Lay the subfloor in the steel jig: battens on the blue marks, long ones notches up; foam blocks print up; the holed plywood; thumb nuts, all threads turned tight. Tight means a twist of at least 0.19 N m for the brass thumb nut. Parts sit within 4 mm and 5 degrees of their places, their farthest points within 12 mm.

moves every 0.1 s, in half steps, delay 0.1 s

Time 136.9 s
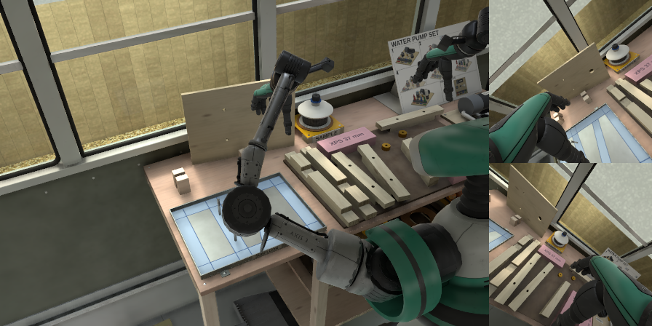C537 R615642517500600500461500592096t515488623i521606624m504606625r487607622l472604602e698637488 L512652502501600500540500409096t515512623i521394624m504394625r487393622l472396602e492650415

hold
B502503505
B507511519
B514522537
R487500499 B520532554
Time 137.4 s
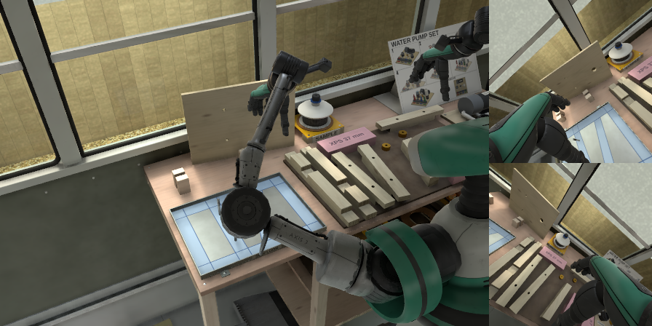C537 R607642517499600500456499590096t515488623i521606624m504606625r487607622l472604602e689637492 L505651498500600500545500411096t515512623i521394624m504394625r487393622l472396602e487650410

B523538565
B524541569
L499498496 B523539566
B520533557
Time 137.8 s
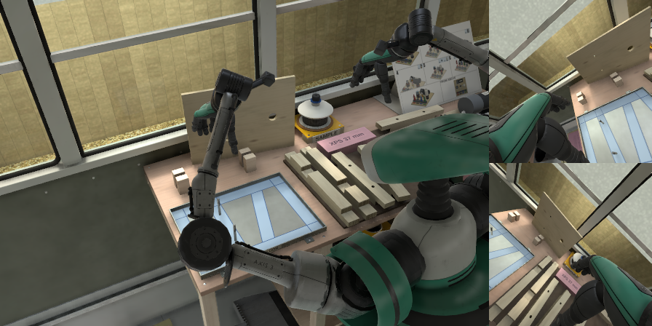C537 R565642516500600500441500580096t515488623i521606624m504606625r487607622l472604602e653637506 L468653478501600500560499420096t515512623i521394624m504394625r487393622l472396602e469650388

B515524543
B509513524
hold
hold
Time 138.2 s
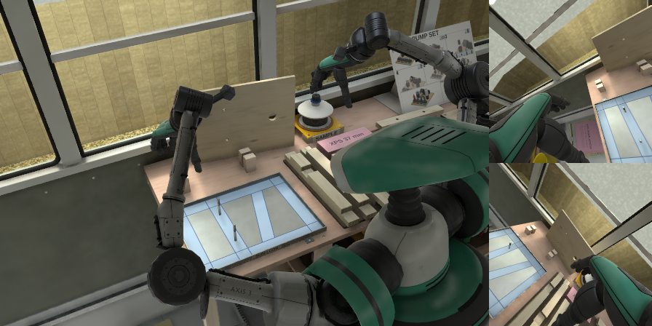C537 R548642512500600500434500575096t515488623i521606624m504606625r487607622l472604602e636637510 L454652466501600500567499425096t515512623i521394624m504394625r487393622l472396602e463650377

hold
hold
hold
hold
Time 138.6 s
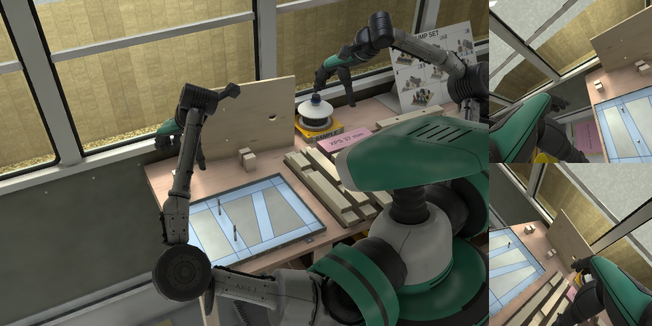C537 R549642512500600500434500575096t515488623i521606624m504606625r487607622l472604602e637637510 L455652467501600500567499425096t515512623i521394624m504394625r487393622l472396602e463650378

hold
hold
hold
hold
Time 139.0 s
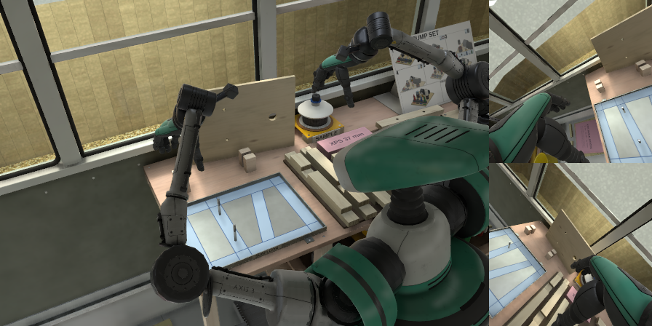C537 R549642512500600500434500575096t515488623i521606624m504606625r487607622l472604602e637637510 L456652467501600500567499425096t515512623i521394624m504394625r487393622l472396602e463650378

L494510485500506500500
L487524470500514500500
L478542446500526500500
L471558427500536500500
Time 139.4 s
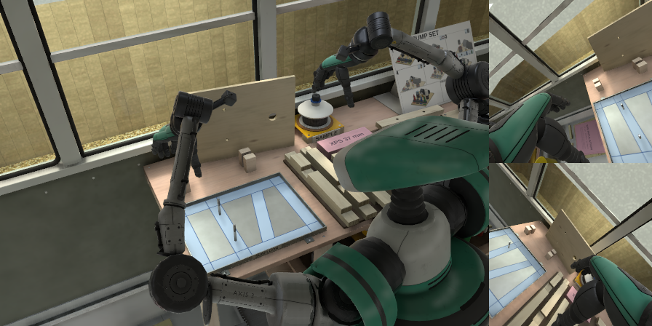C537 R549642513500600500434500575096t515488623i521606624m504606625r487607622l472604602e637637510 L453656462501600500559500420096t515512623i521394624m504394625r487393622l472396602e462654371

L464570412500542500500
L463576407500544500500
L463574409500544500500
L466566418500542500500
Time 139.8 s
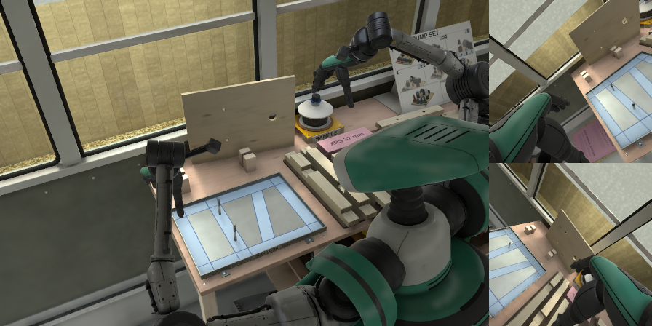C537 R549642512500600500434500575096t515488623i521606624m504606625r487607622l472604602e637637510 L446671443500600500533500406096t515512623i521394624m504394625r487393622l472396602e465667350

L473550437498532501500
L483534457498522501500
L492518479
hold
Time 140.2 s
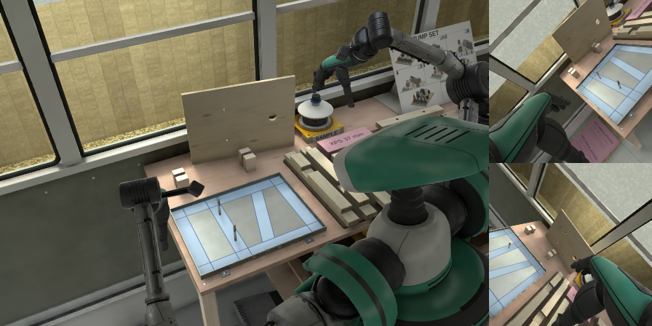C537 R549642512500600500434500575096t515488623i521606624m504606625r487607622l472604602e637637510 L442679434500600500517500401096t515512623i521394624m504394625r487393622l472396602e469670341

hold
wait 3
R499500498
R496502499497502505500
R491506496495502510500
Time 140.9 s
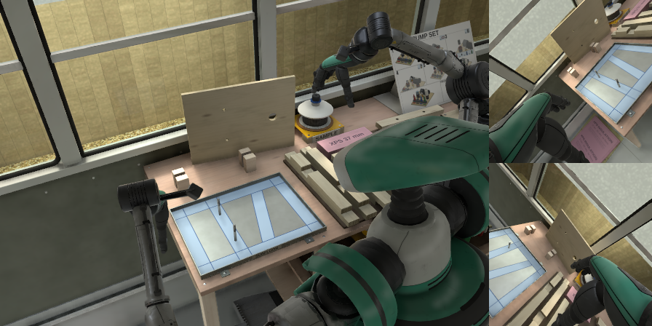C537 R548642512498600499435499576096t515488623i521606624m504606625r487607622l472604602e637637510 L442679434500600500517500401096t515512623i521394624m504394625r487393622l472396602e469670341

R486508496492504515500
R481510493490506517500
R474512491486508523500
R471514487481508528500
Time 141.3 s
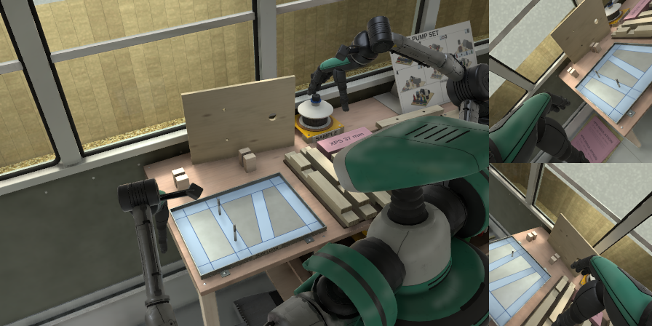C537 R544644510486599493438497578096t515488623i521606624m504606625r487607622l472604602e638640511 L442679434500600500517500401096t515512623i521394624m504394625r487393622l472396602e469670341

R468514484478510531500
R467514480473512535500
R466512475467512539500
R466510470462512542500
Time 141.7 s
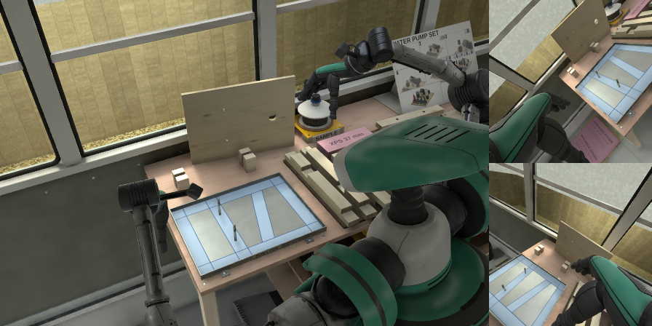C537 R537647506463590477444498583096t515488623i521606624m504606625r487607622l472604602e641645513 L442679434500600500517500401096t515512623i521394624m504394625r487393622l472396602e469670341

R467508466456512544500
R470504461449514546500
R475498457442512546500
R482494453436510546500
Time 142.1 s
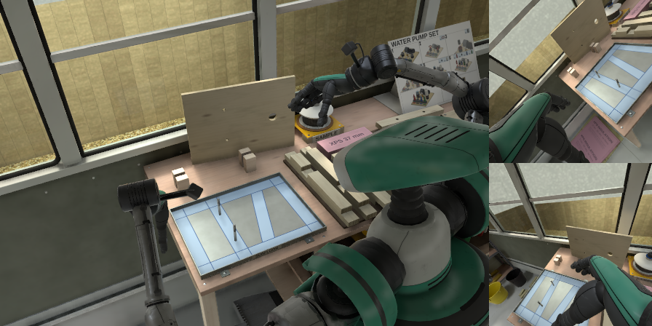C537 R530646497436562455451511586096t515488623i521606624m504606625r487607622l472604602e647653514 L442679434500600500517500401096t515512623i521394624m504394625r487393622l472396602e469670341

R489490449430508545500
R496484443421506544500
R503472437408498541500
R504454436401486533500
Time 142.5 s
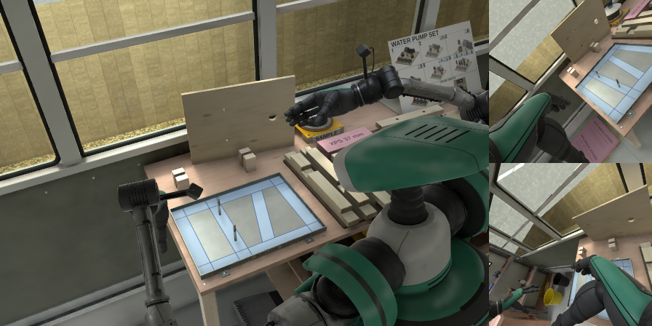C537 R528641485423511438446540574096t515488623i521606624m504606625r487607622l472604602e654661512 L442679434500600500517500401096t515512623i521394624m504394625r487393622l472396602e469670341

R504436449407476525500
R499422469416474520500
R499412490420476519500
R498408509418480520500
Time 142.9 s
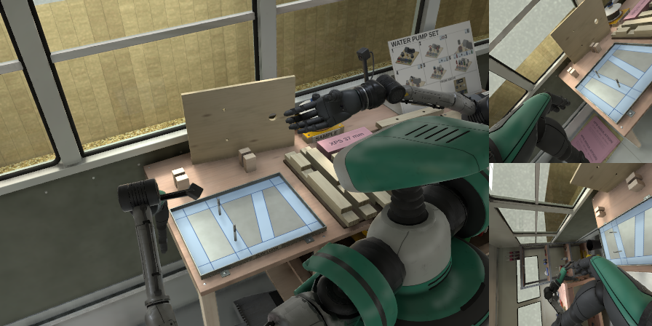C537 R529625477435459436429564531096t515488623i521606624m504606625r487607622l472604602e653663513 L442679434500600500517500401096t515512623i521394624m504394625r487393622l472396602e469670341

R500408529414486519500e484500509
R500414550411490517500e486500508
R497420570411494515500e485496506
R493434585410498512500
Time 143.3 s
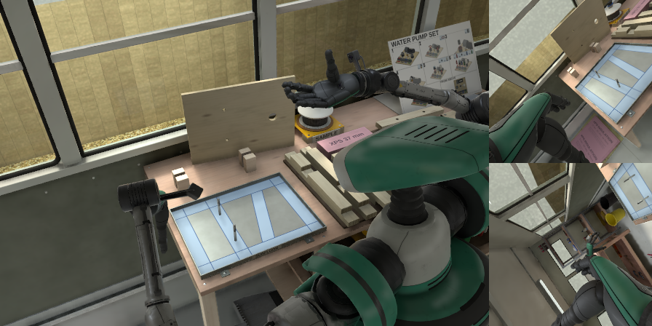C537 R529606488446422469421560486096t515488623i521606624m504606625r487607622l472604602e650663515 L442679434500600500517500401096t515512623i521394624m504394625r487393622l472396602e469670341

R491452598409500508500
R488472610410502505500
R485494615411506501500e482508511
R481514614411506495500e482508511
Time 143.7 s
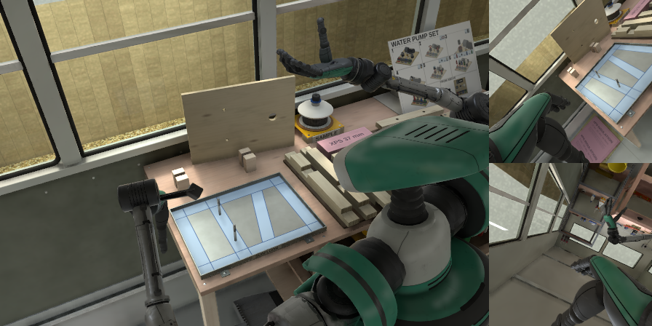C537 R527599511449417522419538456096t515488623i521606624m504606625r487607622l472604602e647664517 L442679434500600500517500401096t515512623i521394624m504394625r487393622l472396602e469670341

R477538607411506488500e482508509
R478554596413506486500e484506509
R478572581415504481500e486510508
R478580569419502478500e484508509
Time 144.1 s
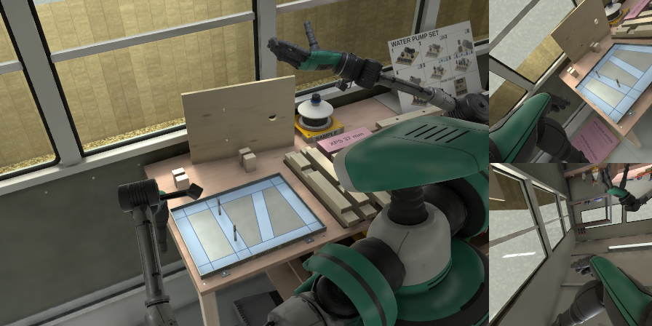C537 R522611533444450566419515443096t515488623i521606624m504606625r487607622l472604602e643666519 L442679434500600500517500401096t515512623i521394624m504394625r487393622l472396602e469670341

R480590552422500477500e483506507
R481596535426498474500e485504506
R487600518427498471500e487506506
R496614514426500467500e489510505
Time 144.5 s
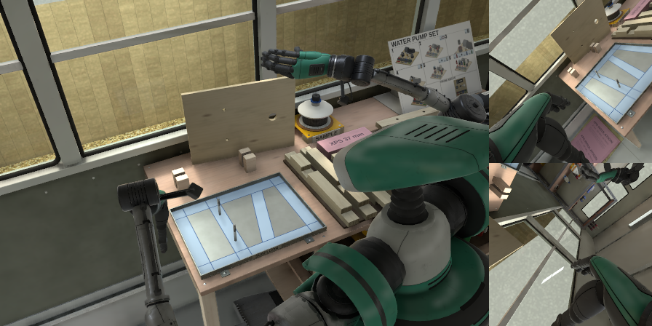C537 R518632542440500580420499440096t515488623i521606624m504606625r487607622l472604602e640667520 L442679434500600500517500401096t515512623i521394624m504394625r487393622l472396602e469670341

R510632514420504463500e495516504
R528650511414508456500
R544654502415510452500
R552640487422510452500
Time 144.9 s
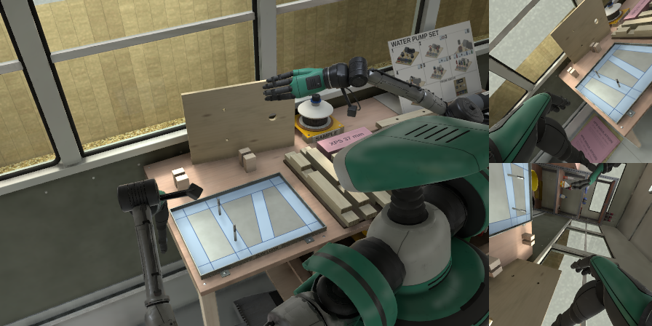C537 R525667542455565562415490449096t515488623i521606624m504606625r487607622l472604602e641670520 L442679434500600500517500401096t515512623i521394624m504394625r487393622l472396602e469670341

R557620473428508454500
R558598464434506459500
R556578463441504463500
R552560464451502466500
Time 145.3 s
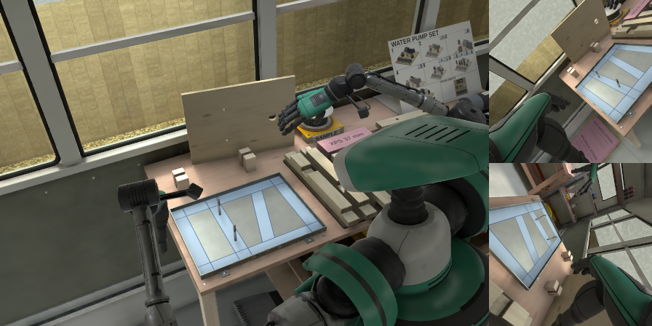C537 R537687534480594528410494456096t515488623i521606624m504606625r487607622l472604602e643673519 L442679434500600500517500401096t515512623i521394624m504394625r487393622l472396602e469670341

R546546466458500469500
R541534467466500475500
R534526474471500479500
R525516480479500485500
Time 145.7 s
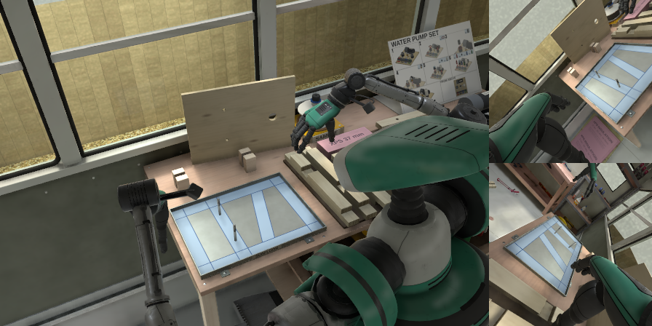C537 R545694528495600507410499457096t515488623i521606624m504606625r487607622l472604602e644674519 L442679434500600500517500401096t515512623i521394624m504394625r487393622l472396602e469670341

R517510487485500490500
R508504491492500494500
R503502497
hold
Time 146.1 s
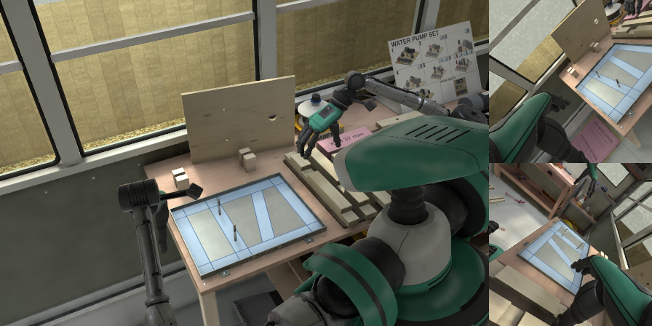C537 R548695526500600500410500457096t515488623i521606624m504606625r487607622l472604602e643674519 L442679434500600500517500401096t515512623i521394624m504394625r487393622l472396602e469670341

hold
R500522500t500504501i500497501m500496500r500496500l500497502
R500546500t500509501i500491501m500491500r500491500l500493504
R500578500t500511501i500489501m500488500r500488500l500491504
R501594502t500513500i500488500m500488500r500488500l501491504
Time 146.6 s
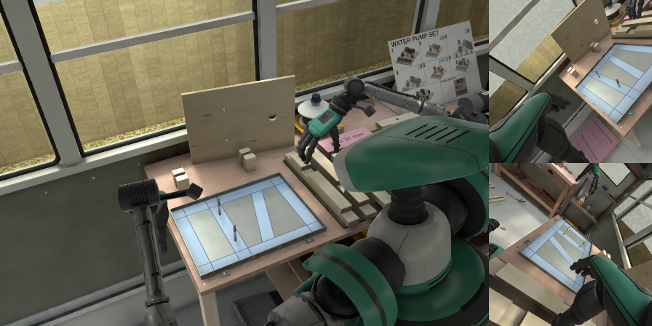C537 R548703525500600500410500457086t515496624i521597626m504598625r488598622l472598606e645677518 L442679434500600500517500401096t515512623i521394624m504394625r487393622l472396602e469670341

R501588502t500512500i500489500m500488500r500488500l501492503
R500566500t500512500i500489500m500488500r500488500l500491502
R500534500t500507500i500489500m500488500r500488500l500491501
R500514500t500506500i500496500m500495500r500495500l500493501
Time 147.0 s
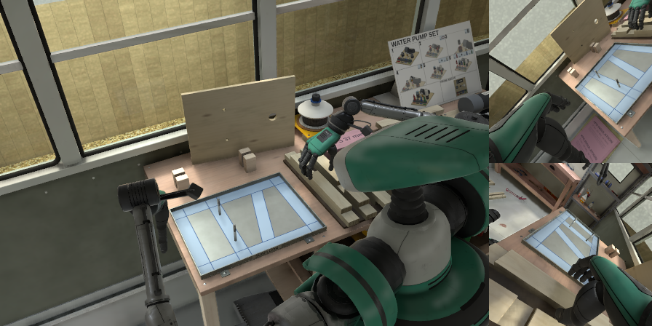C537 R548718526500600500410500457058t515510624i521583626m504583625r488583622l472586609e647680517 L442679434500600500517500401096t515512623i521394624m504394625r487393622l472396602e469670341

R500500500t500504500i500495500m500495500r500496500l500495500
Rt500504500m500498500
Ri500498500
Rt500512499i500493499m500496499
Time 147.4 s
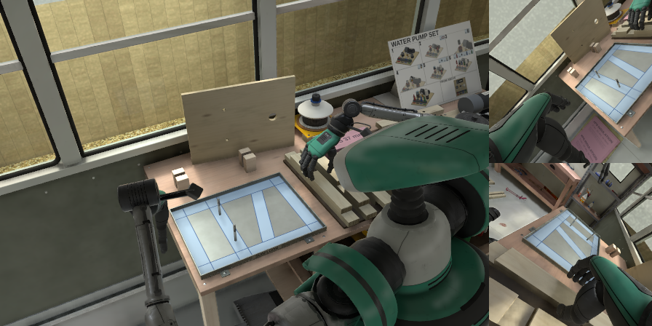C537 R548718526500600500410500457049t515515624i521579626m504579625r488579622l472581609e647680517 L442679434500600500517500401096t515512623i521394624m504394625r487393622l472396602e469670341

Rt500502500i500498500m500499500
Rt500499500i500501500
Rm500502500
Rm500501500
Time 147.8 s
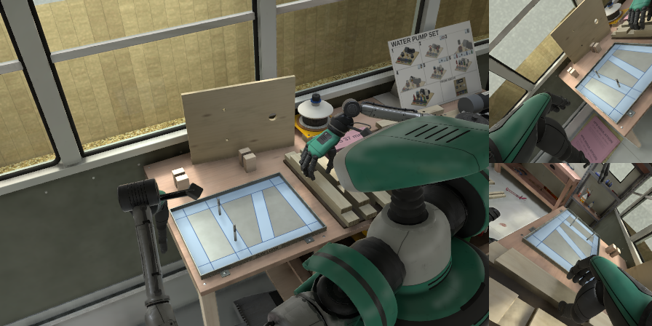C537 R548718526500600500410500457046t515517624i521578625m504578625r488579622l472581609e647680517 L442679434500600500517500401096t515512623i521394624m504394625r487393622l472396602e469670341

hold
R502502499
R502508499
R504518499
R504526499
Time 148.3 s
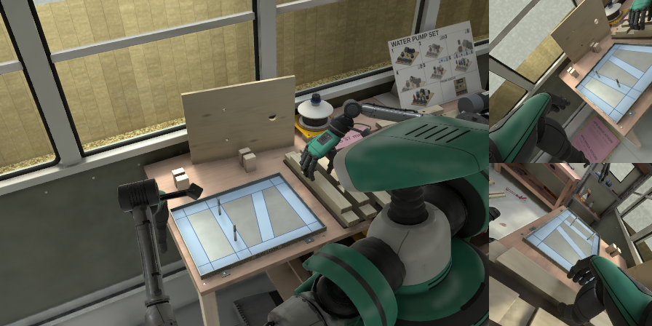C537 R548719525500600500410500457048t515516624i521578625m504578625r488579622l472581609e648680517 L442679434500600500517500401096t515512623i521394624m504394625r487393622l472396602e469670341

R504532499
R502532499
R502528499
R502520499
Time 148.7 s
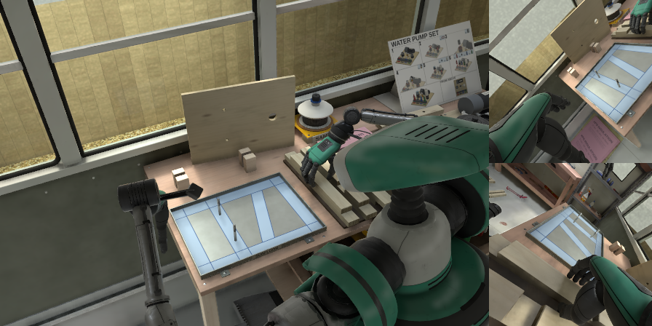C537 R549725525500600500410500457047t515516624i521578625m504578625r488579622l472581609e649681517 L442679434500600500517500401096t515512623i521394624m504394625r487393622l472396602e469670341

R502512499t500505500i500494500m500495500r500494500l500494500
Rt500511500i500489500m500489500r500489500l500488500
R500502500t500512500i500488500m500488500r500488500l500487500
Rt500502500i500499500m500501500r500496500l500497500
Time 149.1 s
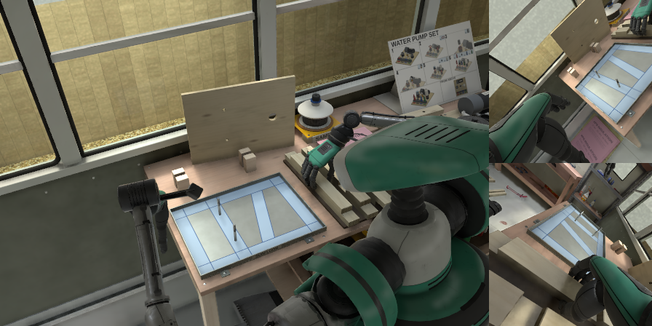C537 R549727525500600500410500457034t515521625i521571626m504571626r488571622l472570609e649682516 L442679434500600500517500401096t515512623i521394624m504394625r487393622l472396602e469670341

Rt502519495i500493498m500500499r500499499
Rt504536486i499485495m500496497r500502500
Rt505542481i499479493m500491496r500495499
Rt504539483i499478493r501493498l500498500
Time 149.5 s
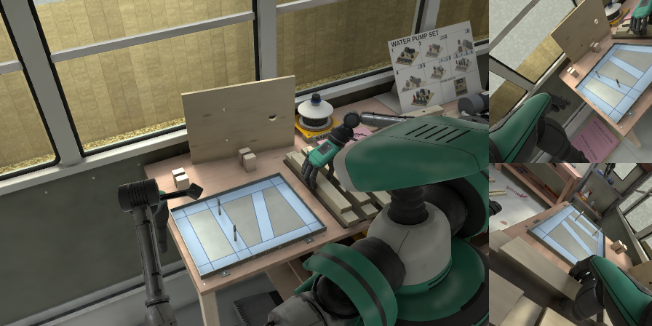C537 R549727525500600500410500456032t516526623i521573625m504573625r487573622l472573609e649682516 L442679434500600500517500401096t515512623i521394624m504394625r487393622l472396602e469670341

Rt504540482i500472491m501485496r501491498l500497500
hold
R500490500r500493498l501497500
R500476500
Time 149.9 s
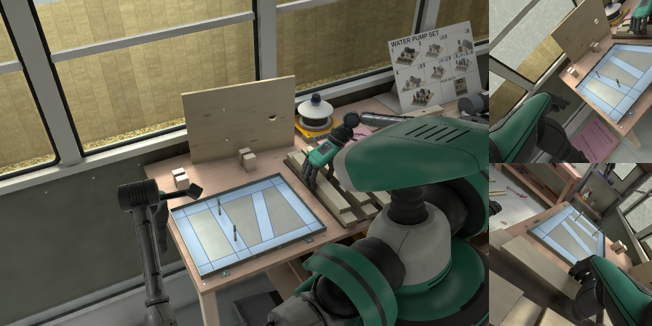C537 R549727525500600500410500457031t517525624i522572625m505571625r488570622l472570609e649682516 L442679434500600500517500401096t515512623i521394624m504394625r487393622l472396602e469670341

R499452496500498500500t501539483i498475492m500488496
R495434491500494500500t501537484i498476492m500489496
R484426480500484500500t500536485i498477493r501495499
R468436461500468500500t500534486i499478493m500490497
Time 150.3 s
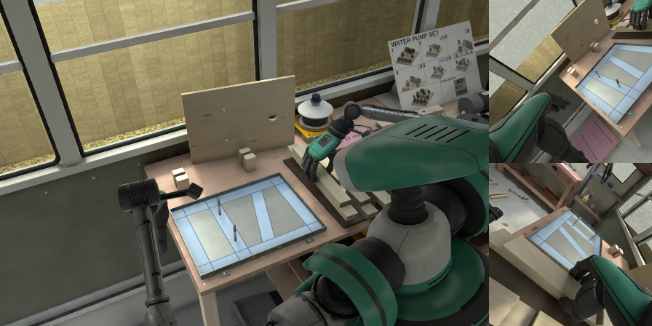C537 R547714523500600500413500450031t517525624i520572625m504571625r488570621l473569609e646680518 L442679434500600500517500401096t515512623i521394624m504394625r487393622l472396602e469670341

R452452441500452500500t499534487i500478494
R438468422499438498500e399502533
R429476412499430498500t499533487e380502531
R425480407499426498500e367500522
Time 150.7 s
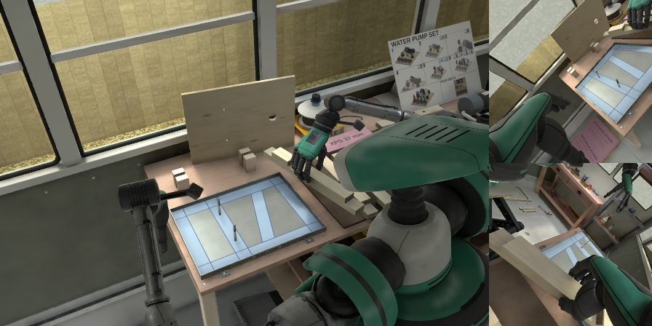C537 R536709510501600500437500422032t517524624i521571626m504571625r488570622l473569609e627681524 L442679434500600500517500401096t515512623i521394624m504394625r487393622l472396602e469670341

R423484406499426498500i499480494m500491497e357500508
R425486405499426498500t499532488r500496499e353496495
R425492405499426498500e352494478
R425500407499426498500e352494464
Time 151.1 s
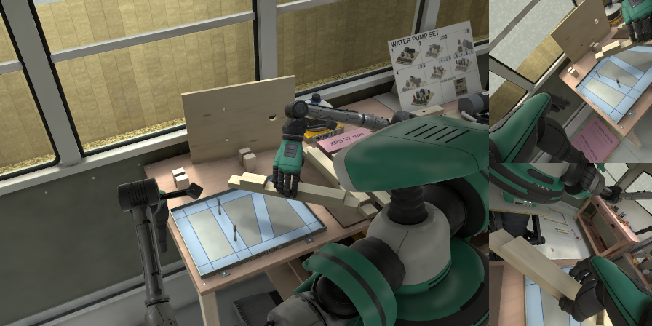C537 R519706489503600500491500400032t516524624i521571625m503571625r488570622l473569609e598680523 L442679434500600500517500401096t515512623i521394624m504394625r487393622l472396602e469671341

R428510410500430500500e358496449
R433528413500434500500e375496441
R443544427500444500500e400488442
R457560446502456499500e427496450
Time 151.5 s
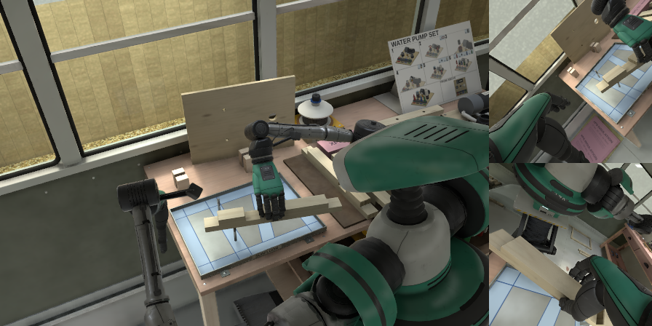C537 R506713474504600501534499406032t516524624i521571625m503571625r488570622l473569609e573679512 L442679434500600500517500401096t515512623i521394624m504394625r487393622l472396602e469670341

R472562467502472501500e455510465
R484550482501486502500e475516480
R494528493501494502500t498533487m501491497l500499500
L502498499
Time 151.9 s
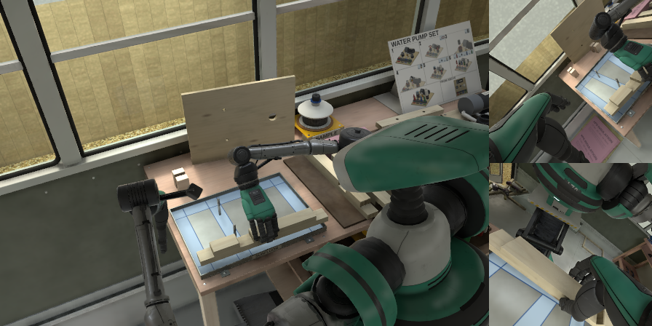C537 R503722470504600502543500410032t516524624i521571625m504571625r488570622l473569609e567681507 L442679434500600500517500401096t515512623i521394624m504394625r487393622l472396602e469670341

hold
hold
hold
R499496498498498501500
R497496497498496501500
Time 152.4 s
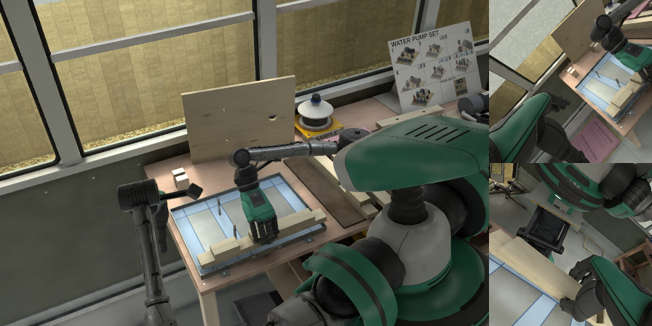C537 R503722470503600501544500410032t515524624i521571625m504571625r488570622l472570609e567681507 L442679434500600500517500401096t515512623i521394624m504394625r487393622l472396602e469670341

R497504497498496501500
R498514499
R497516497
R494510495
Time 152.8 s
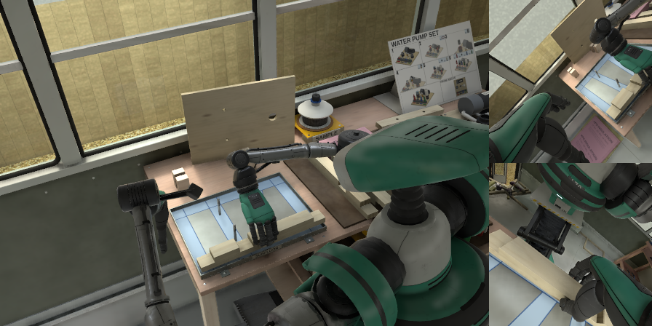C537 R502725469503600501545499411032t515524624i521571625m504571625r488570622l472570609e566682506 L442679434500600500517500401096t515512623i521394624m504394625r487393622l472396602e469670341

R495508497499500502500
R500512500499500504500
R504512499499500504500
R505510494
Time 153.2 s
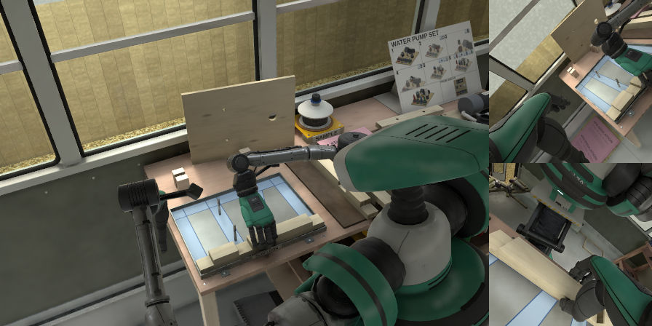C537 R502727469501600500546500411032t515524624i521571625m504571625r488571622l473570609e566684506 L442679434500600500517500401096t515512623i521394624m504394625r487393622l472396602e469670341

R505508494
R505506496
hold
hold
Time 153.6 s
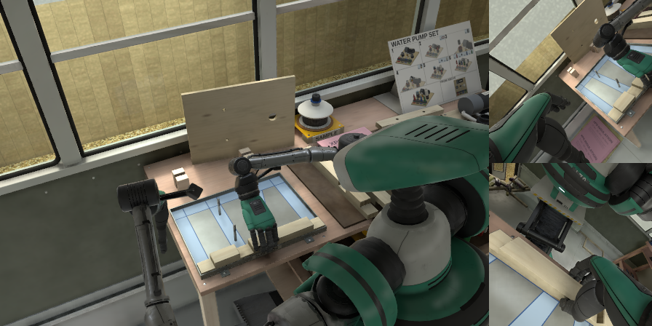C537 R503728468501600500545500411032t515524624i521571625m504571625r488570622l473570609e567685506 L442679434500600500517500401096t515512623i521394624m504394625r487393622l472396602e469670341

hold
R500500500t499518495i500490498m500495499r500497499l500499500
Rt501500500i500499500m500499500r500499500l500499500
Rt500499500i500501500m500501500r500501500l500501500
Rt500499500i500502500m500502500r500502500l500502500
Rt499500500i500503500m500503500r500503500l500503500
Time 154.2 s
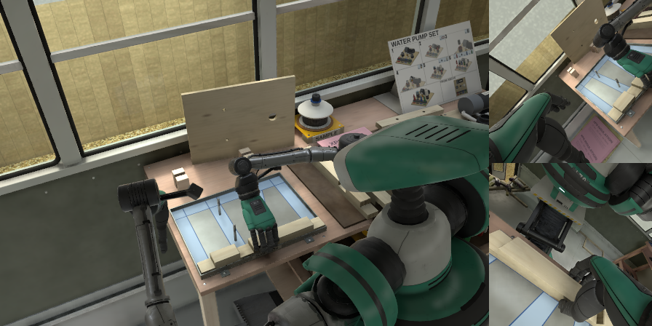C537 R503728468501600500545500411037t515521624i521573626m504573625r487572622l473571609e567685506 L442679434500600500517500401096t515512623i521394624m504394625r487393622l472396602e469670341

Rt499499500i500503500m500503500r500503500l500504500
Rt500491499i500508500m500508500r500508500l500510500
Rt500492500i500506500
Rt500494500i500503500m500504500r500505500
Rt500499500l500502500
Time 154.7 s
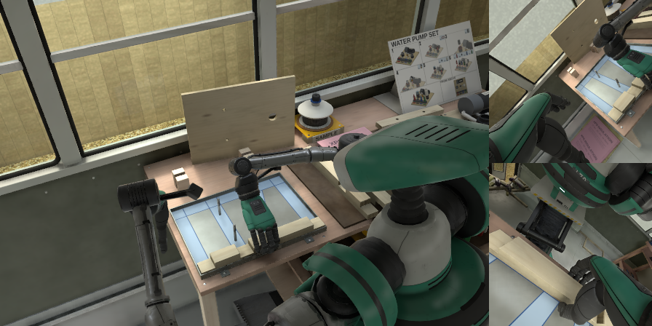C537 R503728468501600500546500411052t515513624i521580626m504580625r487580622l473581609e567685506 L442679434500600500517500401096t515512623i521394624m504394625r487393622l472396602e469670341

R502486499m500499500
R502460499t500501500
R505448503500504500500
R512460511500510500500e515480516
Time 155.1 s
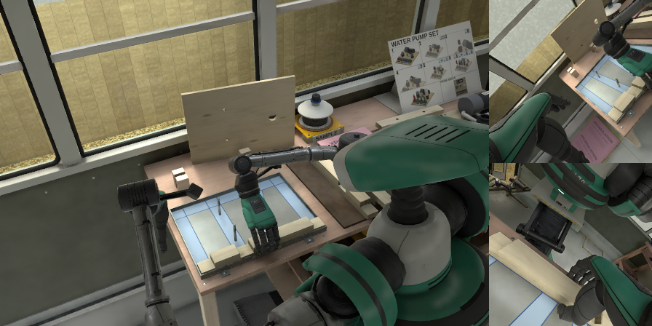C537 R503722468501600500545500411050t515514624i521580626m504579625r487580622l473582609e567682507 L442679434500600500517500401096t515512623i521394624m504394625r487393622l472396602e469670341

R528476531500522500500t500503500i500498500r500499500l500499500e544488537
R550482556498536501500t500507500i500496500m500498500e581498556
R571486579498552501500t500502500i500499500m500499500e618506568
R585490594498564501500t500499500e646506566
